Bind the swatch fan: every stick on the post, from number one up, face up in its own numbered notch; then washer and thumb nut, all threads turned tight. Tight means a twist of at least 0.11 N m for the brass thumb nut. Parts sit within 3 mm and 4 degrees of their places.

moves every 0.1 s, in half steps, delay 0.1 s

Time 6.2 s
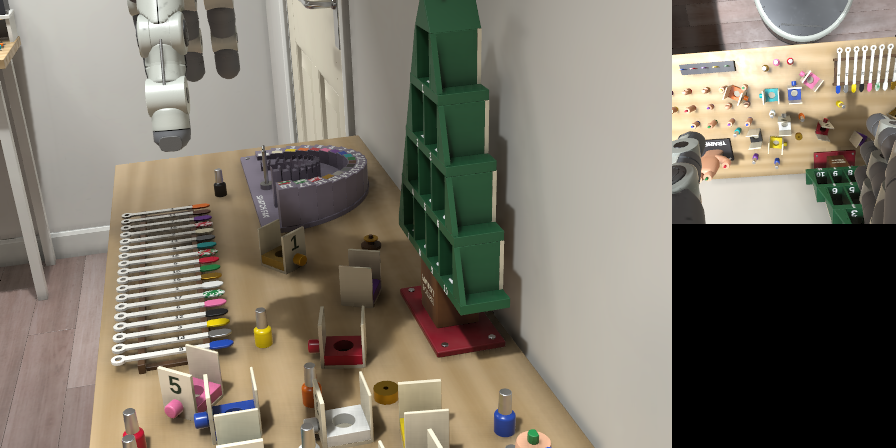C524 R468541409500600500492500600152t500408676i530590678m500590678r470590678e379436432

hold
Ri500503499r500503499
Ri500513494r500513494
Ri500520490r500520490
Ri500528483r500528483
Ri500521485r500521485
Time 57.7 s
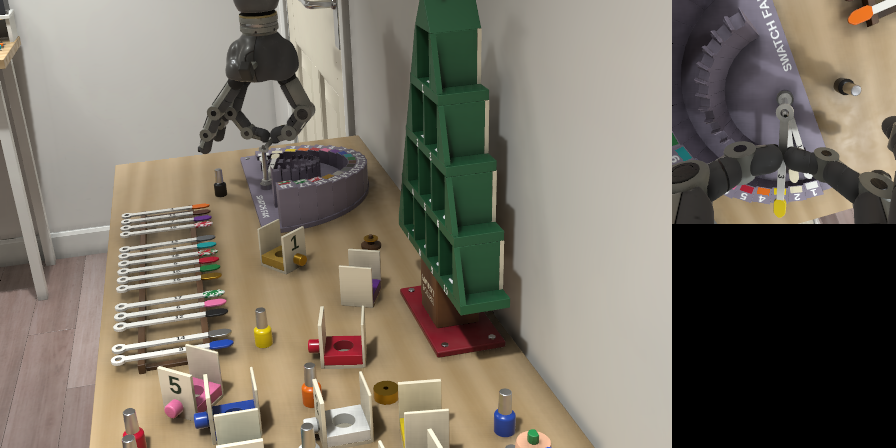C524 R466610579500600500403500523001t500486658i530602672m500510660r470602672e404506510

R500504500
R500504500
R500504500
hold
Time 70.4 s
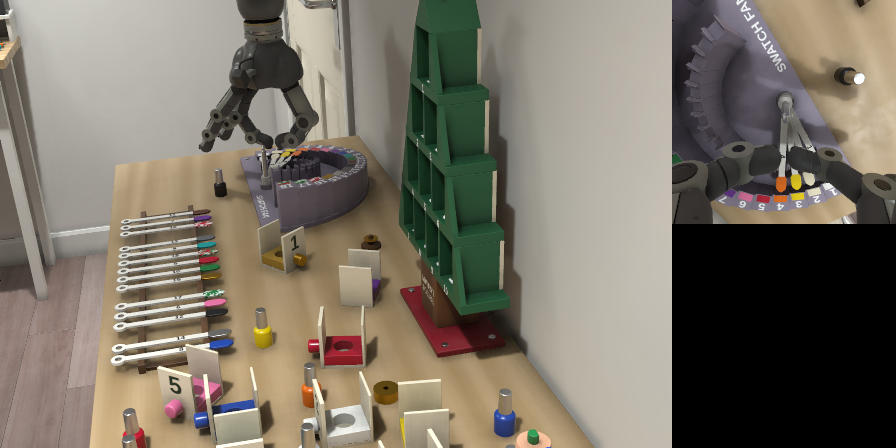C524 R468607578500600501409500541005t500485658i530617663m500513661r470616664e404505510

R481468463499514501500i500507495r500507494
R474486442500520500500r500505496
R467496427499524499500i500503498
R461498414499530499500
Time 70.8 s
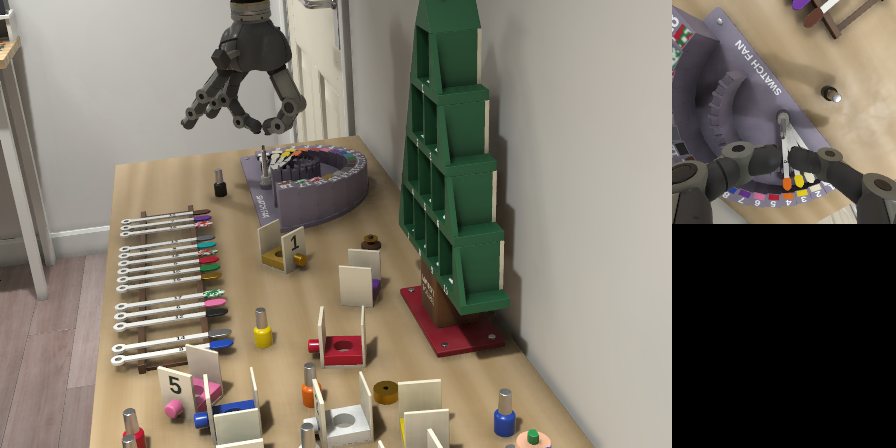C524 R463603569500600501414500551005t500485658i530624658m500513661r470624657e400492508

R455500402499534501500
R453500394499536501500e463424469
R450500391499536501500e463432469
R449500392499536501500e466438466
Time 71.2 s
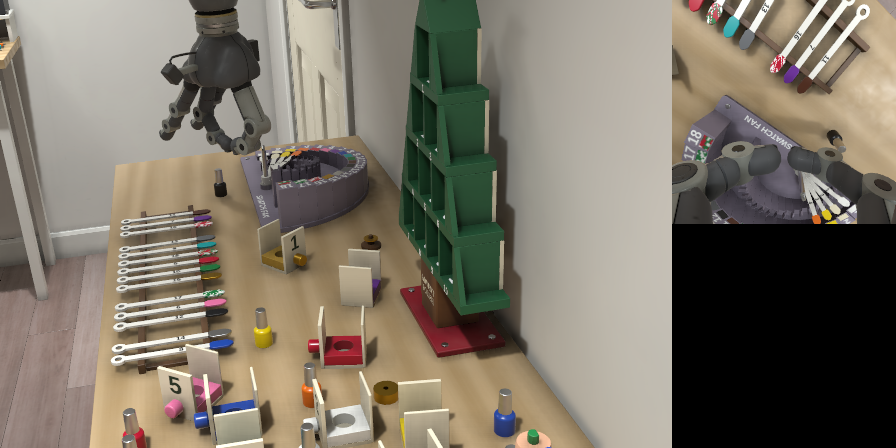C524 R453603547501600501431500572005t500485658i530625657m500513661r470625657e392474501

R451500389499538501500e470446465
R451500392499538501500
R450500394499536501500
R453506396497536503500
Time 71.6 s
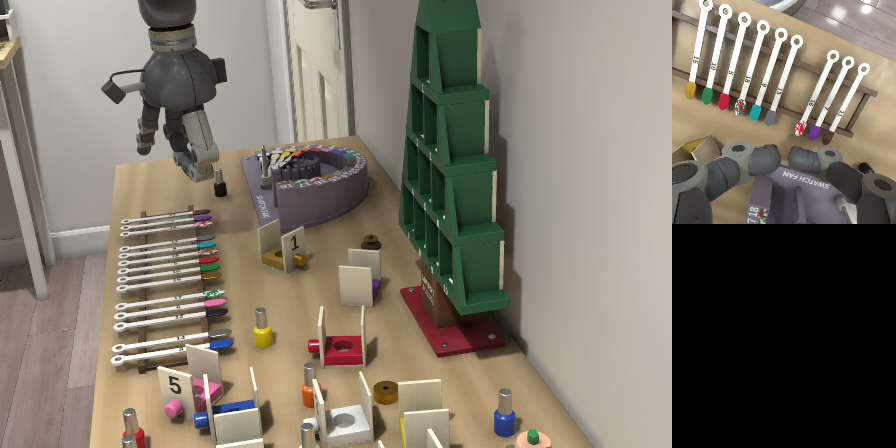C524 R441603520501600501457499590005t500485658i530625657m500513661r470625657e384458490

R457516401497534503500
R463542419499528501500
R474572442500520500500e534524510
R484580465499510501500
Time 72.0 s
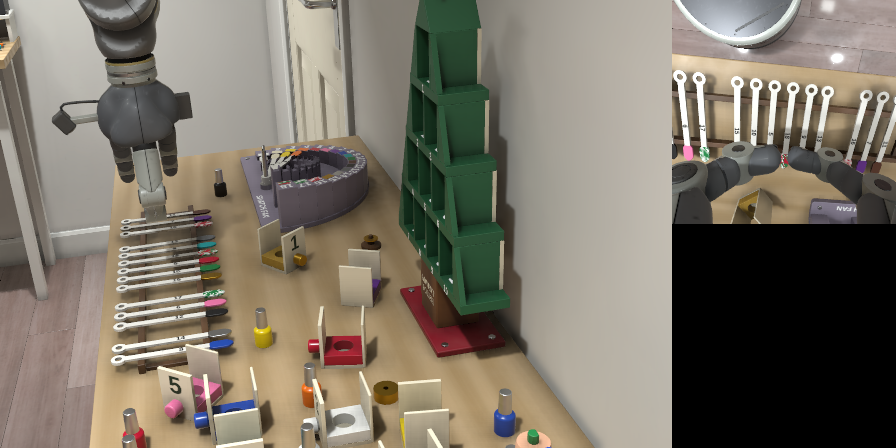C524 R433610503500600501477499597005t500485658i530625657m500513661r470625657e385455486

R493564487499504501500
R499536496
R499512499
hold
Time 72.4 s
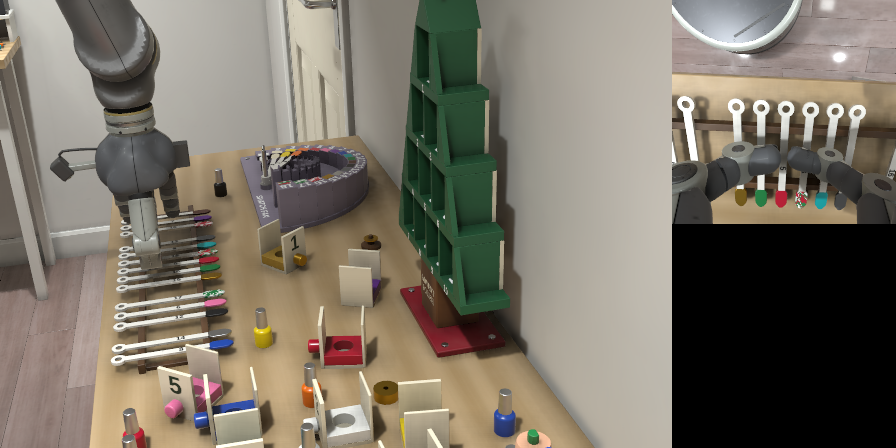C524 R432622500500600500480500598005t500485658i530625657m500513661r470625657e393462489

hold
R501502501
R501508501
R500514500503500500500
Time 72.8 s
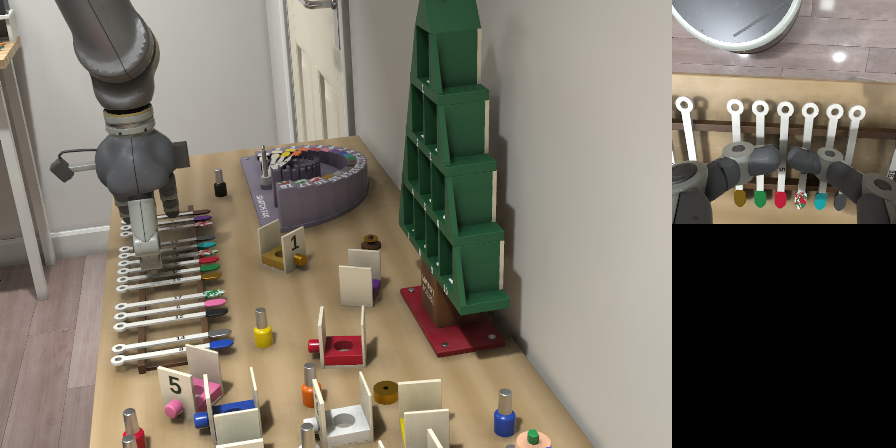C524 R432622500500600500480500598005t500485658i530625657m500513661r470625657e394463489

R501514499
R501510499
hold
hold
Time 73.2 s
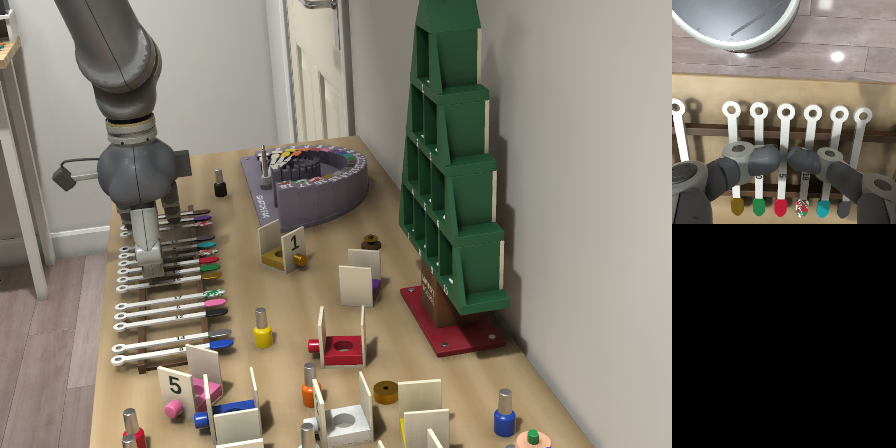C524 R432624500500600501480499598005t500485658i530625657m500513660r470625657e396464489

hold
Rt500504500m500495499
hold
Rt500504500m500495500
Rt500500499m500499499
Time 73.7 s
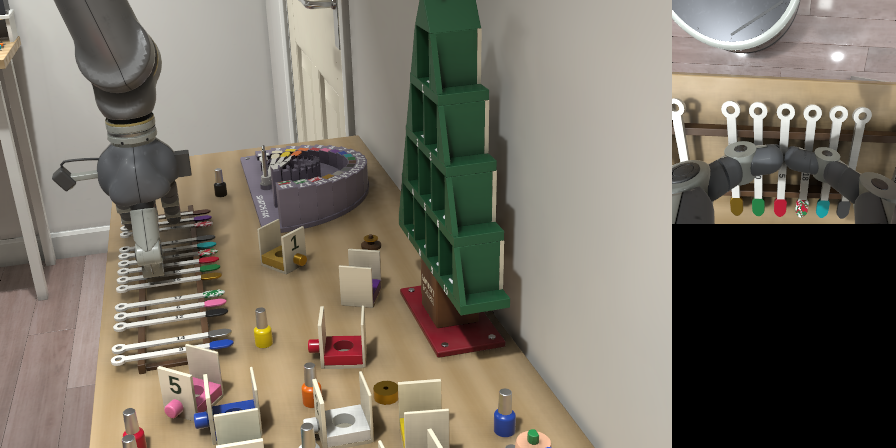C524 R432624500500600501480499598001t500487658i530625657m500511661r470625657e396464489

Ri500499501r500499501
R500494500i500498502r500498502
R500486500
R500474500i500498502r500498502
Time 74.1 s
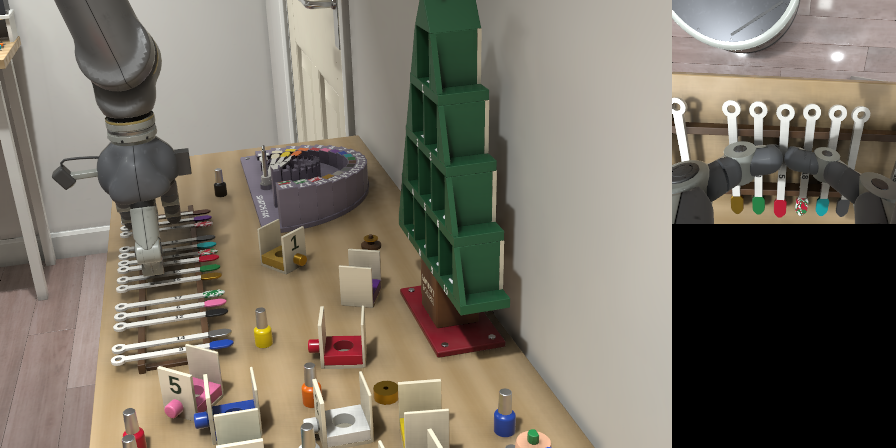C524 R432623500500600501480499598001t500486657i530623658m500511660r470623658e395463488

R499470499
R499478499
hold
hold
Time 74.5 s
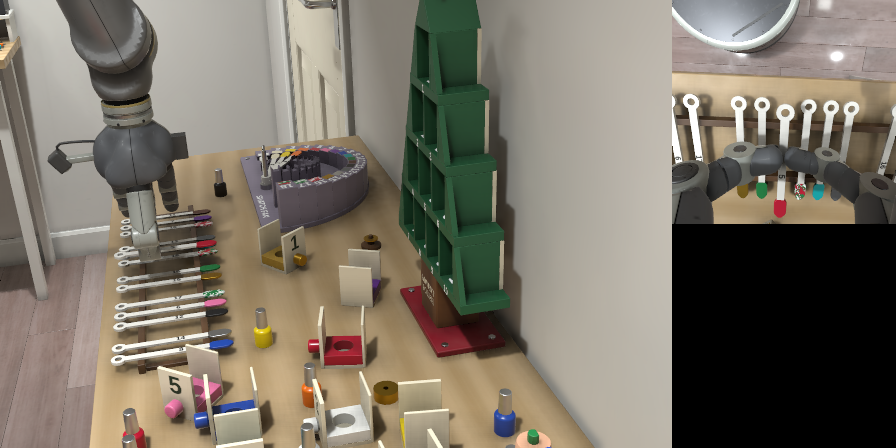C524 R432618500500600501480499598001t500486657i530622659m500511660r470622659e392460487

hold
R503478509500498500500t500501500m500498499
R508454517500494500500t500502499i500497502m500497498r500497502
R520432539500488500500i500495504m500496498r500495504
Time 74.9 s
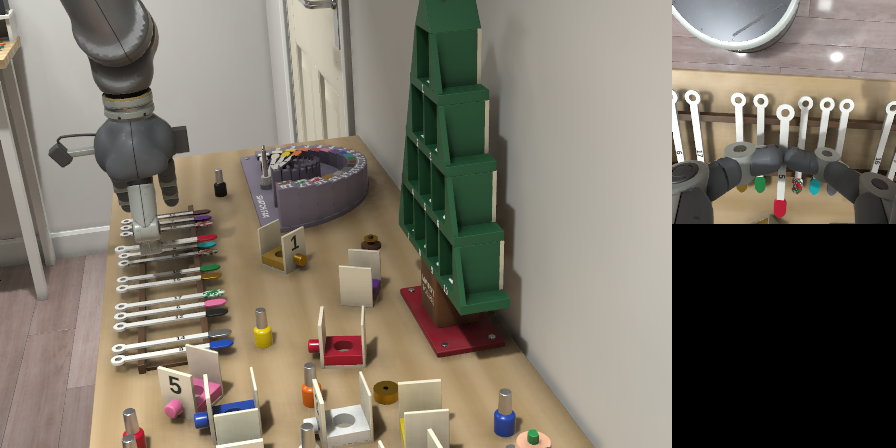C524 R433614502500600502478498598001t500486658i530621660m500511660r470621660e389457486

R530422562500482500500i500495504r500495504
R542442586497476500500i500492506r500492506e474504522
R549470602497472500500e497530541
R551492611499468501500e515546546
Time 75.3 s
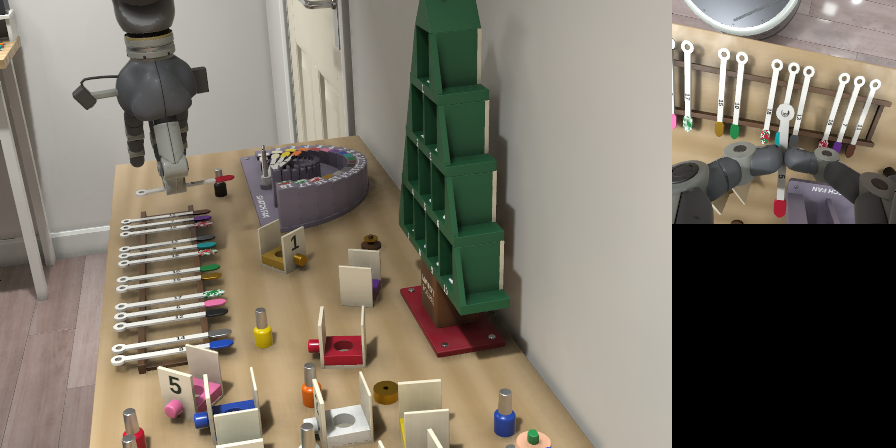C524 R440601516500600501464499593001t500486658i530614666m500511660r470614666e384455487

R554498611500468500500i500497502r500497502e525552545
R553500609501468499500e531558542
R554502611501468499500i500497502r500497502e534562539
R553502609501468499500e535570538
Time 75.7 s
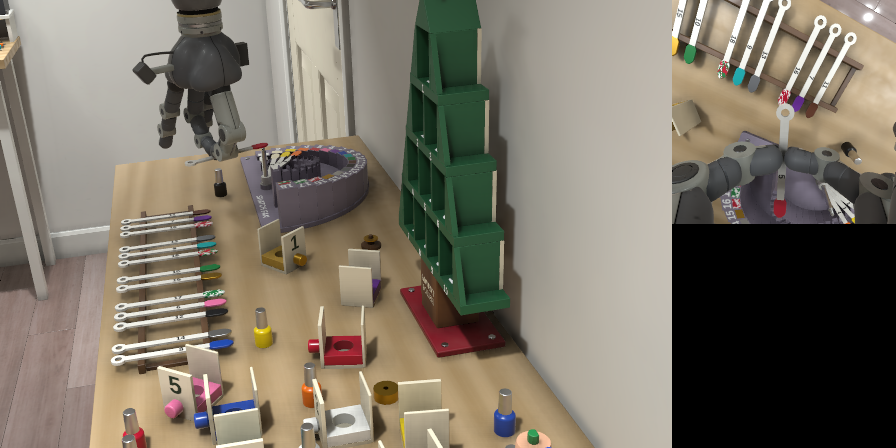C524 R452601541499600500442500581001t500486658i530610668m500511660r470610668e388467497

R551500608501470499500e536576535
R548500598501472499500e534578531
R544500591501474499500
R538506579501476499500
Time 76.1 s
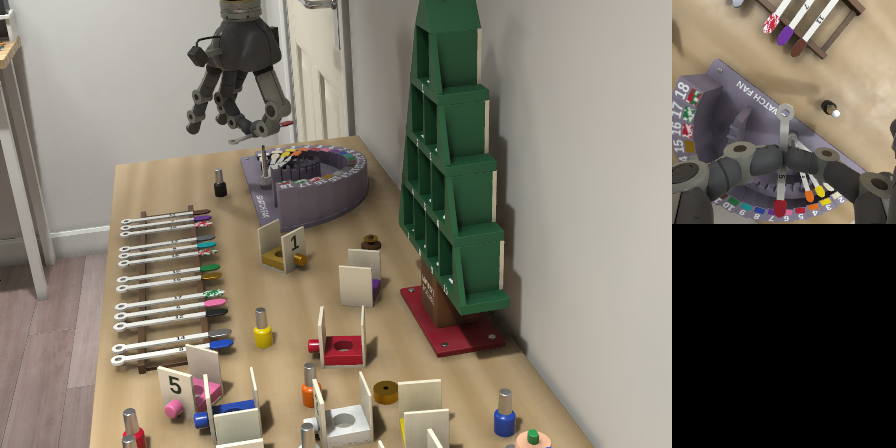C524 R464601566499600499423500564001t500486658i530608670m500511660r470608670e398489507

R534516569504480499500
R525522550504486499500
R515522527501492499500
R507518513
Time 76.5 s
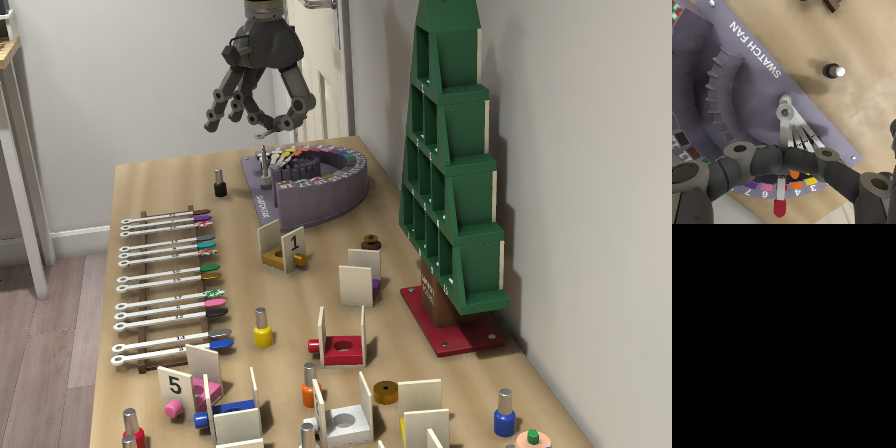C524 R469605577499600499416500555001t500486658i530608670m500511660r470608670e404506510

R503516503
R501514501
R500512500
R500510500501500499500
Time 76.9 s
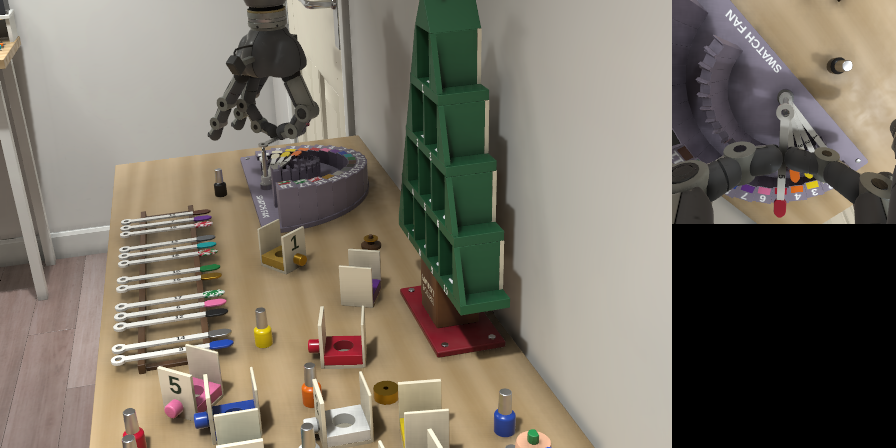C524 R469608578500600500416500555001t500486658i530608670m500511660r470608670e405508510

R500506500
R499504501
hold
hold
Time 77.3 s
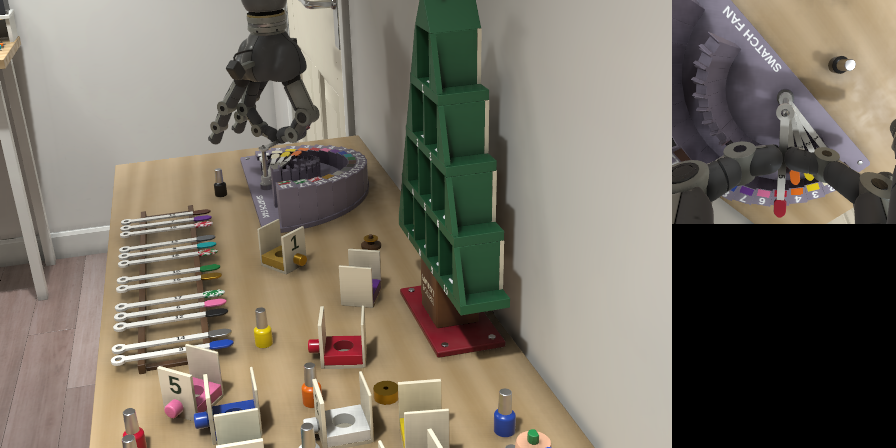C524 R469610578500600500416500555001t500486658i530608670m500511660r470608670e405508510

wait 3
R500502500
R500504500
R500504500
R501504499
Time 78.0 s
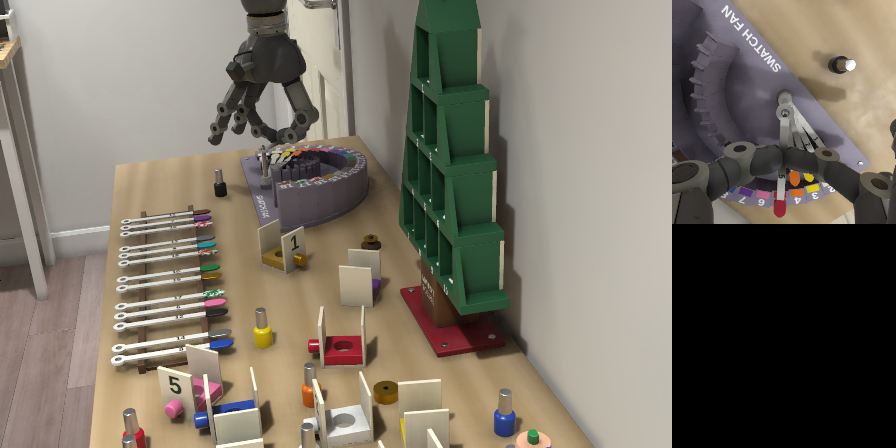C524 R469610578500600500416500555001t500486658i530608670m500511660r470608670e405509510

R501504499
R500504500
hold
hold
